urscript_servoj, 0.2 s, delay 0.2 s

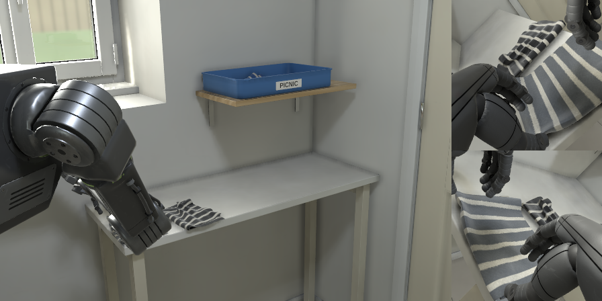R joints 35 -3 -57 72 -9 -70 69, 557 80 859, 11 9 -99, 99 -11 10, 38, tips 13 14 104, 18 65 105, 3 65 105, -10 65 102, -23 66 92. L joints 59 34 -80 58 102 -34 -38, 629 182 858, 2 -11 -99, -72 69 -9, 38, tips 13 -14 104, 17 -65 105, 3 -64 105, -11 -65 102, -23 -67 92. Torso joints 809. Base. Camera -459 -652 1420, 88 37 -29, 38 -93 -3
servoj([0.6111, -0.0513, -1.0024, 1.2584, -0.1560, -1.2228, 1.1958]) # right
rq_move(134) # right
set_thumb([0.013, 0.014, 0.104]) # right
set_index([0.018, 0.065, 0.105]) # right
set_middle([0.003, 0.065, 0.105]) # right
set_ring([-0.010, 0.065, 0.102]) # right
set_little([-0.023, 0.066, 0.092]) # right
servoj([1.0312, 0.6015, -1.3965, 1.0039, 1.7822, -0.5908, -0.6651]) # left
rq_move(136) # left
set_thumb([0.013, -0.014, 0.104]) # left
set_index([0.017, -0.065, 0.105]) # left
set_middle([0.003, -0.064, 0.105]) # left
set_ring([-0.011, -0.065, 0.102]) # left
set_little([-0.023, -0.067, 0.092]) # left
set_torso([0.809])
set_base([0.000, 0.000, 0.0000])

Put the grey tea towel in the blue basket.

servoj([0.6130, -0.0499, -1.0019, 1.2643, -0.1531, -1.2285, 1.1940]) # right
servoj([1.0365, 0.6080, -1.4017, 1.0151, 1.7786, -0.5901, -0.6546]) # left
set_thumb([0.013, -0.015, 0.104]) # left
set_torso([0.799])
set_base([0.000, 0.000, 0.0001])
